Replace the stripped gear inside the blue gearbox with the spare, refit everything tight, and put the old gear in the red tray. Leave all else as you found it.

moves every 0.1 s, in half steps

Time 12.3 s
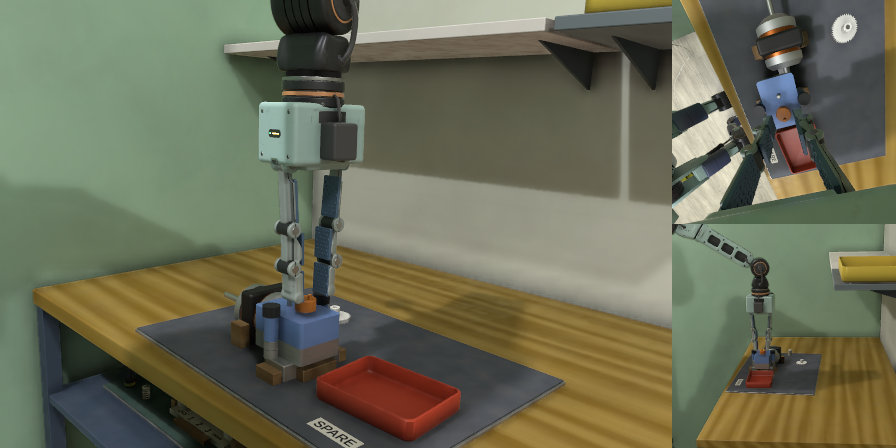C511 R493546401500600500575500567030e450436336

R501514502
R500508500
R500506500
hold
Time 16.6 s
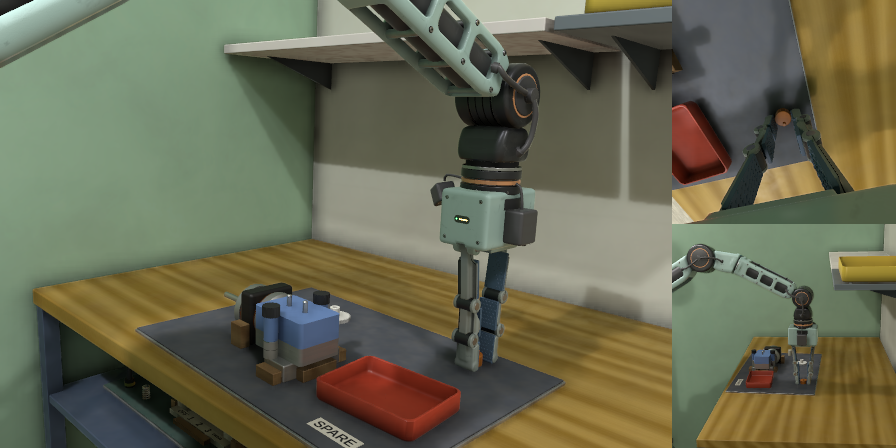C511 R542566408500600500575500567029e480465353

hold
hold
hold
R501486502
R498470501
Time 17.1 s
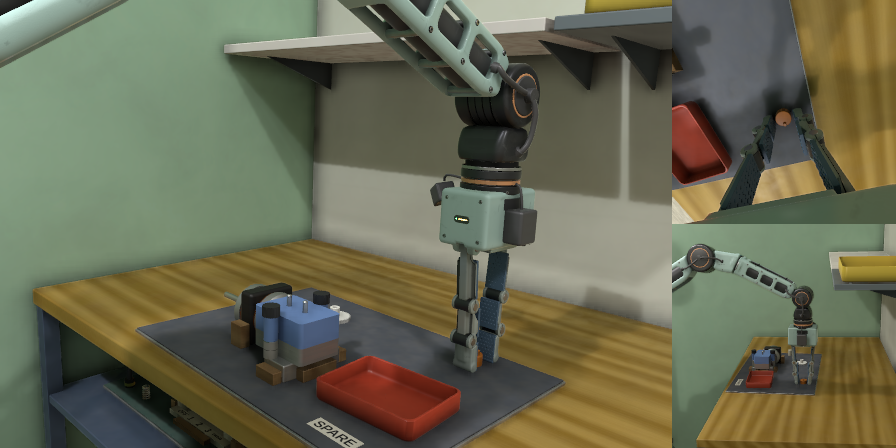C511 R542565408500600500575500567029e480465353

R494452500
R484440500500502500500
R459436504500512500500
R432440504500522500500
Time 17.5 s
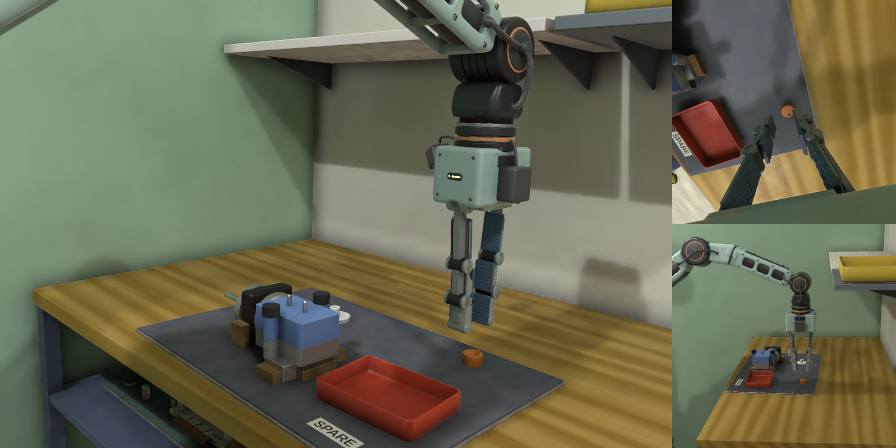C511 R537553408500600500577500564029e475458351

R410446507500528500500
R402454506498530501500
R399466506498530501500
R397474508498530501500
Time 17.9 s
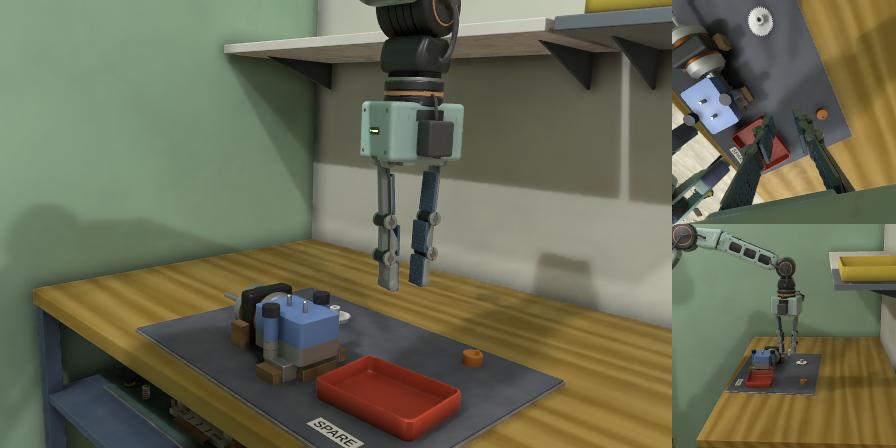C511 R520544409500600500588500548029e461446347

R399484506500530500500
R409498505500528500500
R439520503498528501500
R467538502498530501500
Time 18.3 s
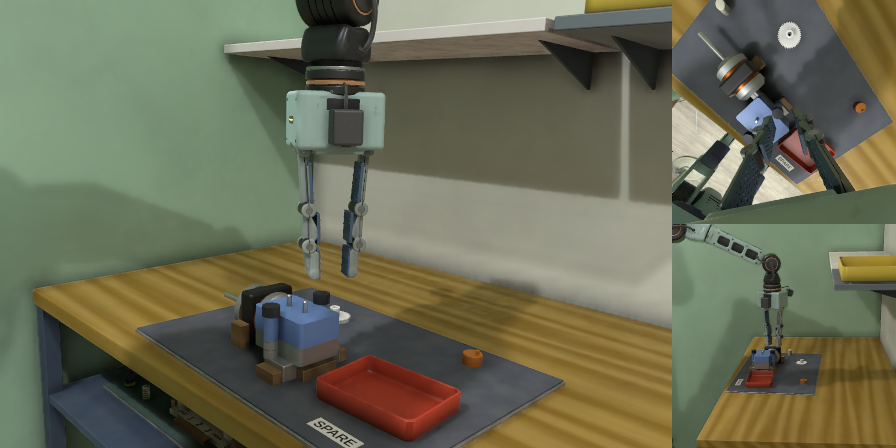C511 R499542410500600501596499528029e450441344

R489540502498530501500
R497528500500528500500
R502514499500516500500
hold
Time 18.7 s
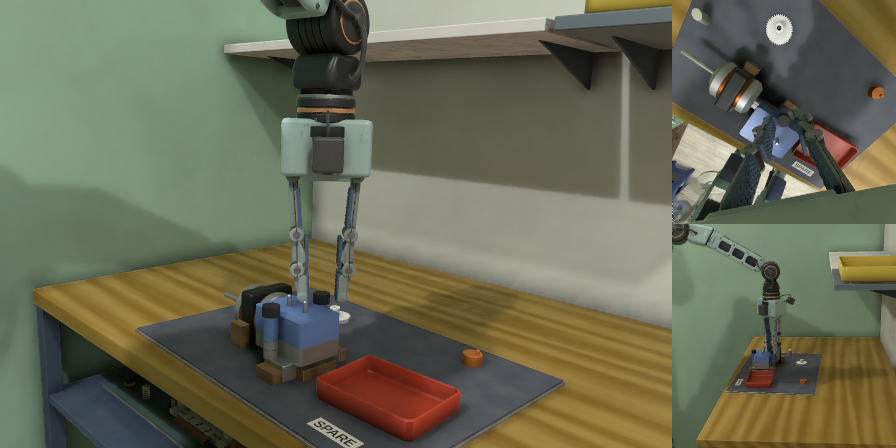C511 R496549410500600500600500507029e449442347

hold
hold
R498502501
R498502501500500500470
hold
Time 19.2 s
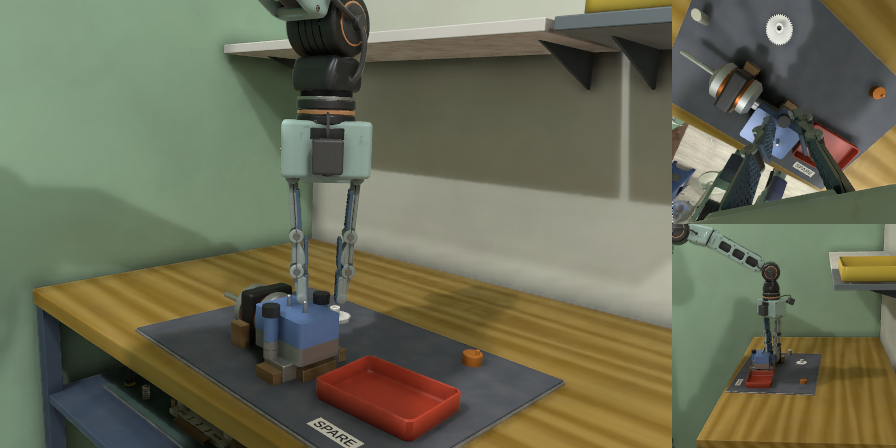C511 R496549410500600500600500506027e449442347

hold
hold
hold
hold
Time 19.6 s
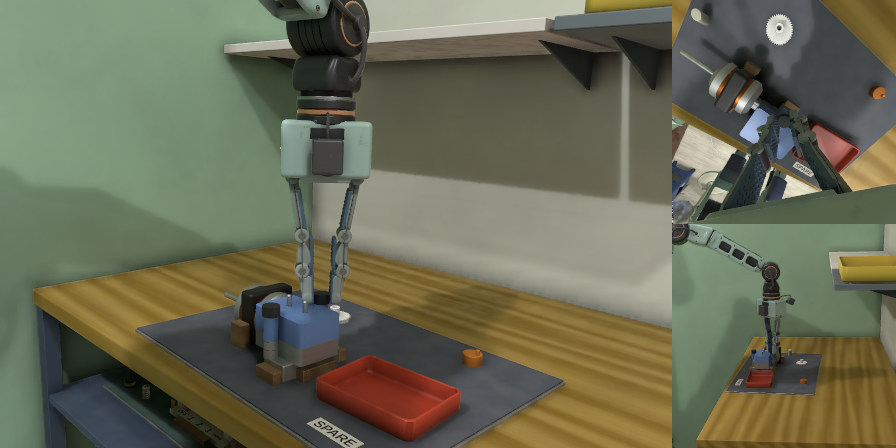C511 R496549410500600500600500506017e449442347

hold
hold
R500500500500492500500
R500500500500482500500
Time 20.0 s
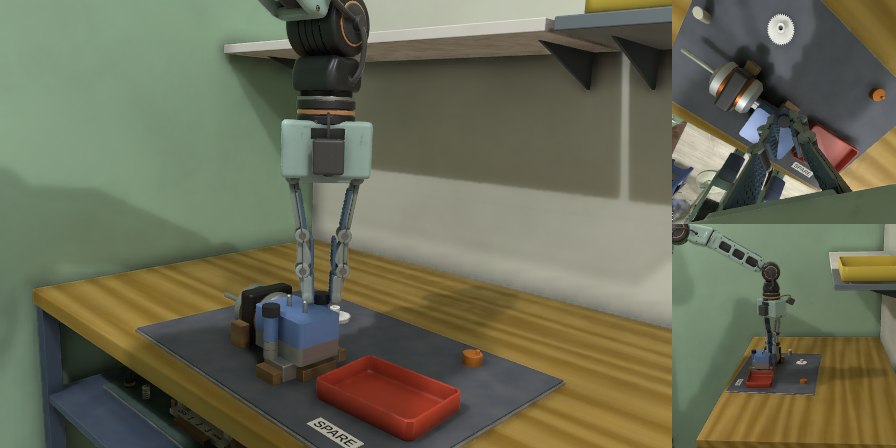C511 R496549410500600500599500510017e449442347

R500500500500472500500
R500500500500466500500
R500500500500458500500
R500500500501448502500
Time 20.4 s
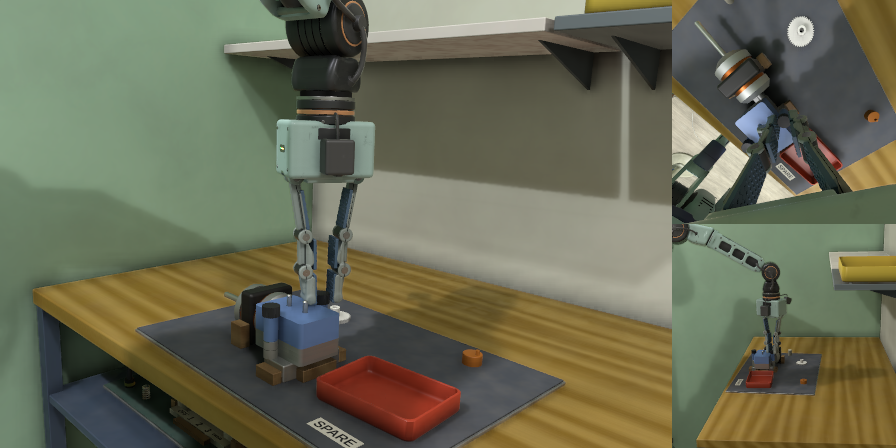C511 R496549410500600500593500537017e450442346

R500500500501436502500
R500500500498424501500
R500500500498408501500
R500500500498394501500
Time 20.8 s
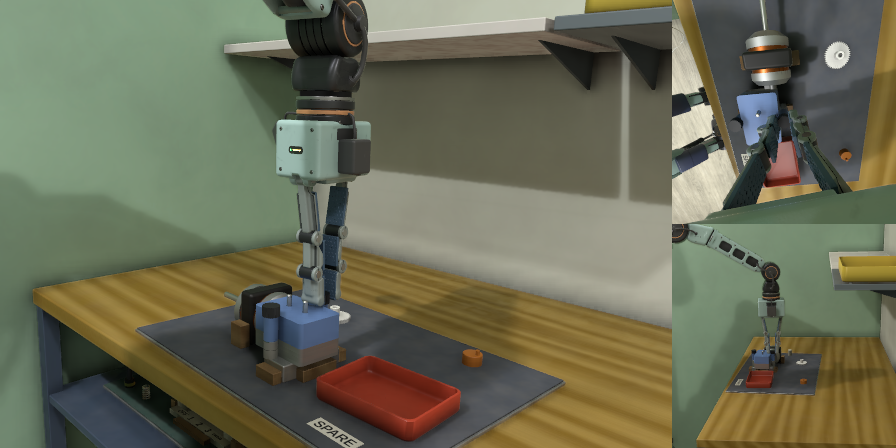C511 R496549410500600500562500579017e453441344

R500500500500390503500
R500500500498390501500
R500500500498390501500
R500500500498388501500
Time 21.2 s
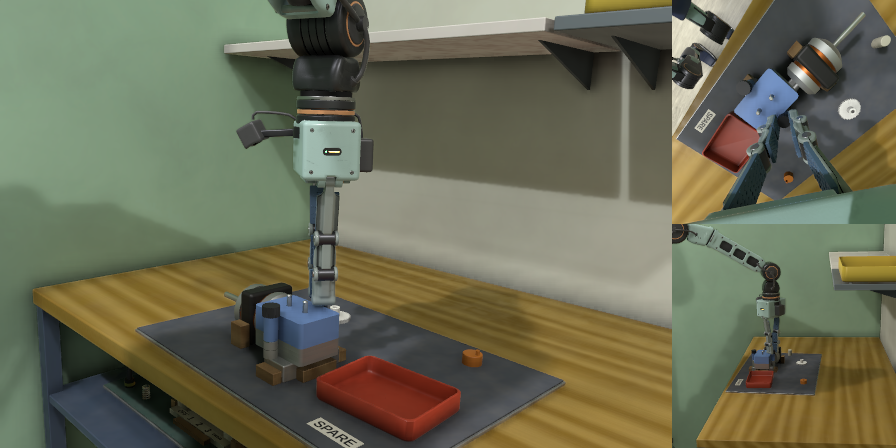C511 R496549410500600500474500596017e458441341

R500500500498388501500
R500500500498388501500
R500500500498388501500
R500500500500390500500
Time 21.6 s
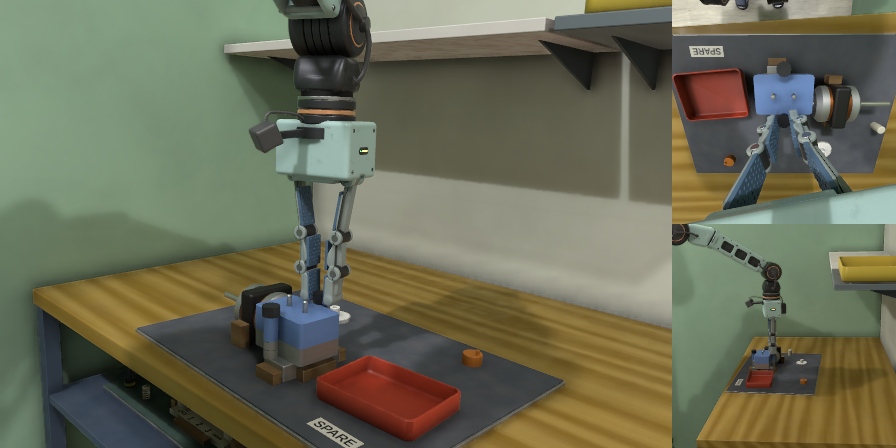C511 R496549410500600500411500545017e463442339

R500500500500388500500
R500500500500390500500e532506485
R500500500498386501500
R502500499500388503500
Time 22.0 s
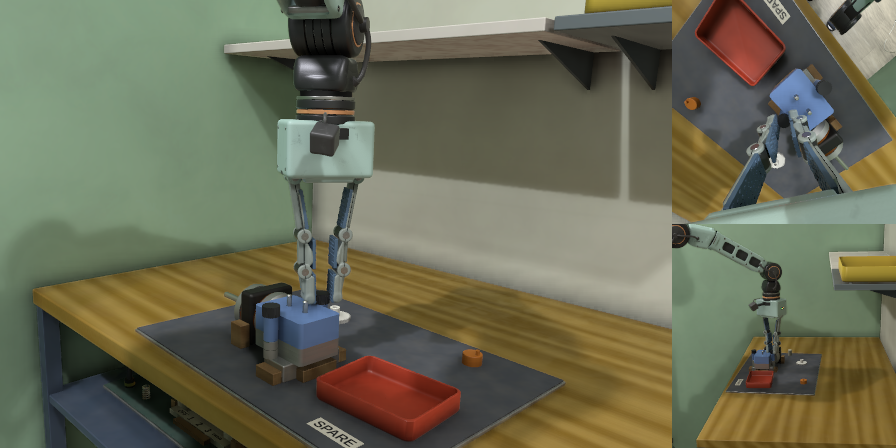C511 R496549410500600500407500463017e469442336

R502500499500388503500
R501500502498390501500
R501500502500388500500
R500500500500388500500
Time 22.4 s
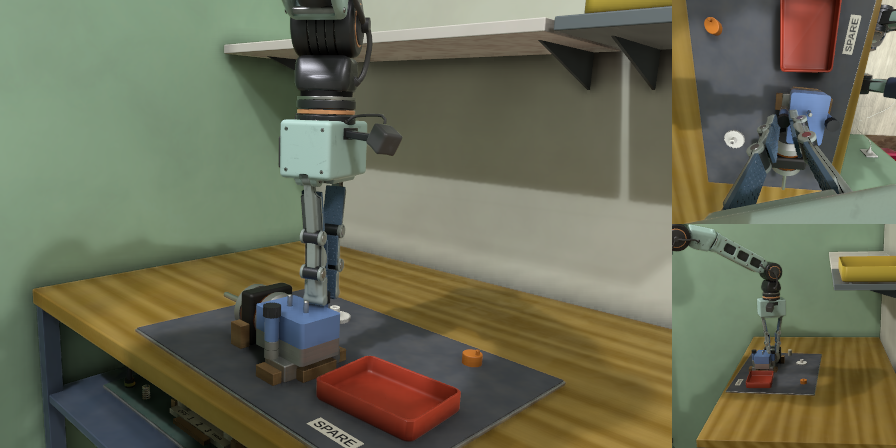C511 R496549410500600500464500407017e474444333

R500500500498388501500
R500500500498388501500
R500500500498390501500
R500500500500398500500
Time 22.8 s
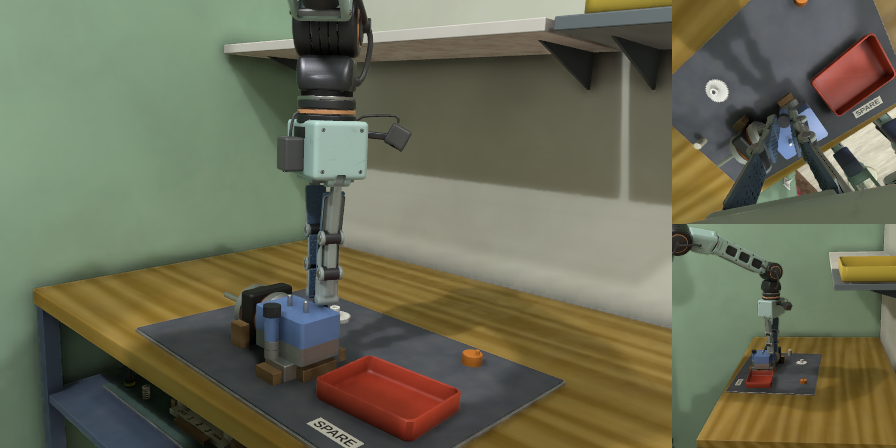C511 R496549410500600500545500411017e480446330

R500500500500438500500
R500500500500478500500
hold
hold
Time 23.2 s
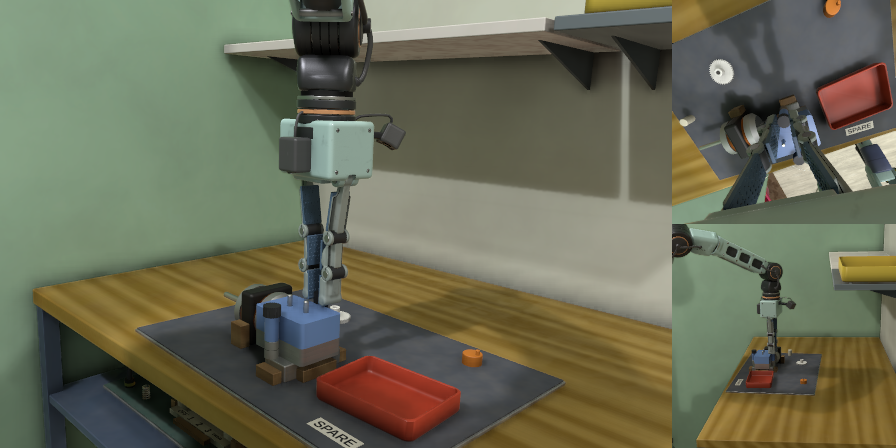C511 R496549410500600500561500421017e482447329

R500500500500500500513
hold
hold
hold
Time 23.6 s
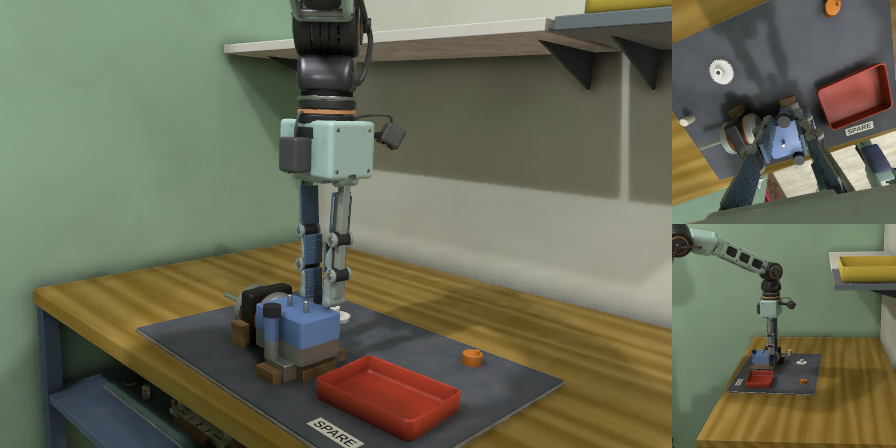C511 R496549410500600500561500421030e482447329

R500500500500508500500
R500500500500546500500
R498500501500588500500
R498500501500608500500
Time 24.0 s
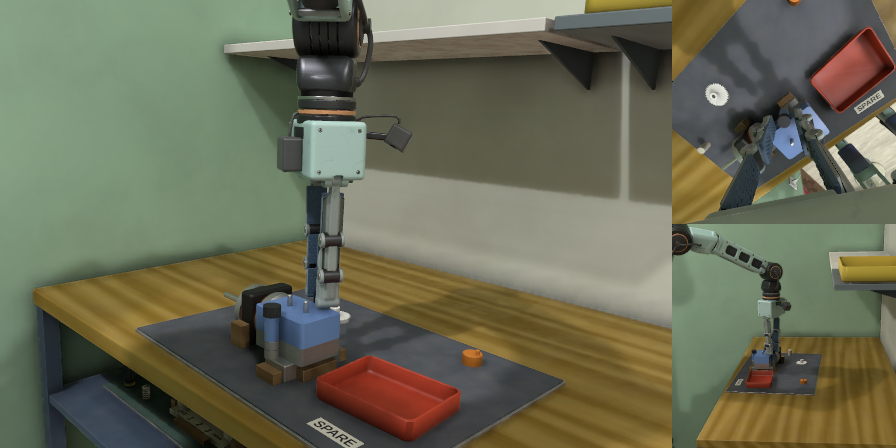C511 R496549410500600500522500402030e480446331

R500500500500608500500
R502500499500612500500
R500500500500612500500
R500500500500610500500
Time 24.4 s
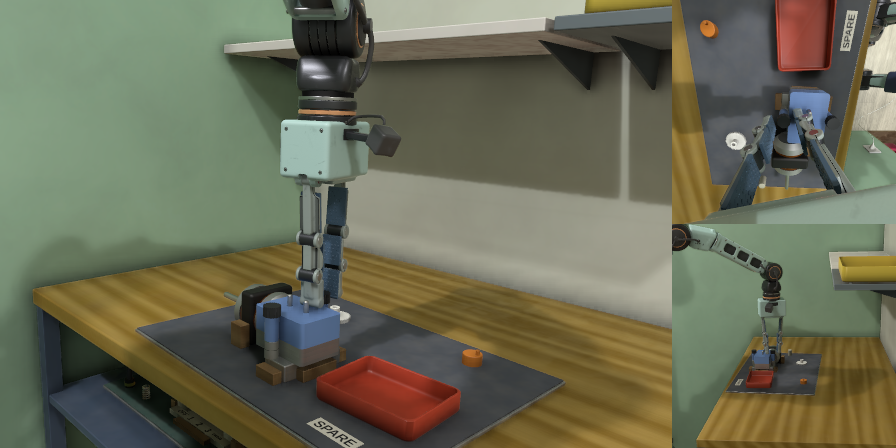C511 R496549410500600500441500419030e474444333

R500500500500610500500
R500500500499610498500
R500500500499612498500
R500500500500612500500
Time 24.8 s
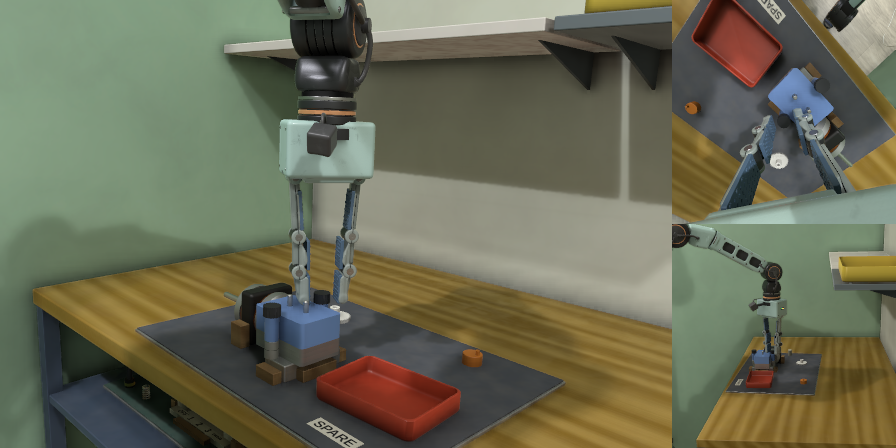C511 R496549410500600500401500489030e468442336

R500500500502610499500
R500500500500610500500
R499500498500610500500
R500500500499610498500
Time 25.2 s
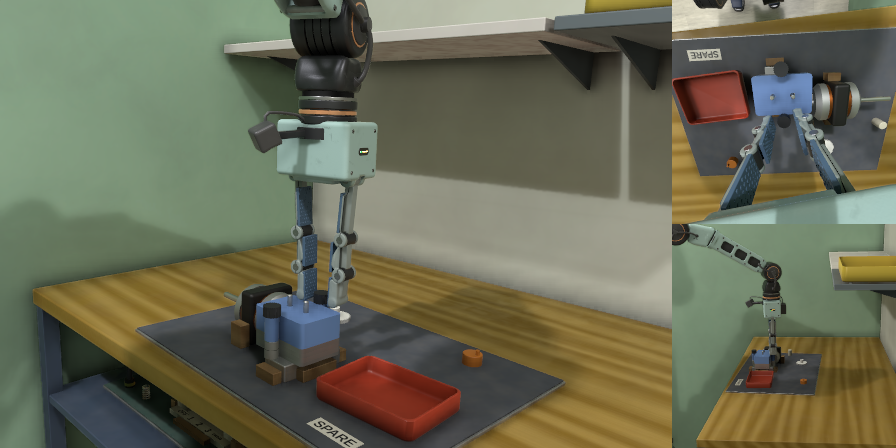C511 R497549410500600500425500566030e463442339

R500500500499610498500
R500500500500612500500
R500500500502612499500
R500500500502610499500
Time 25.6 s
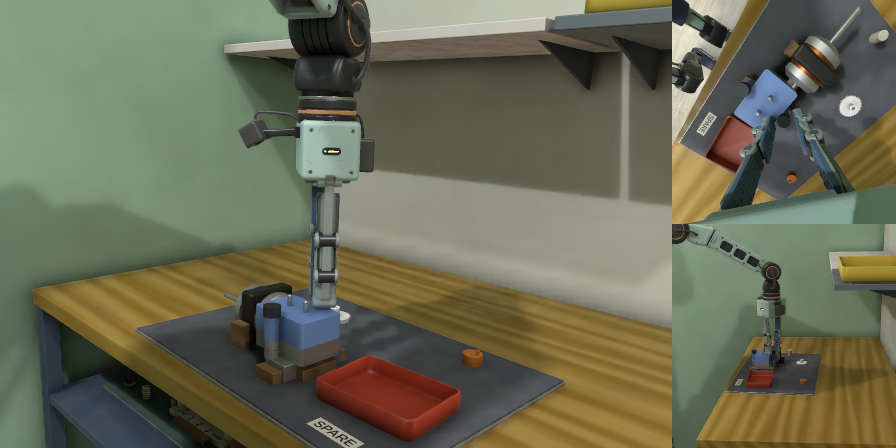C511 R496549410500600500499500600030e458441341

R499500498500612500500
R500500500500610500500
R500500500500610500500
R500500500500610500500
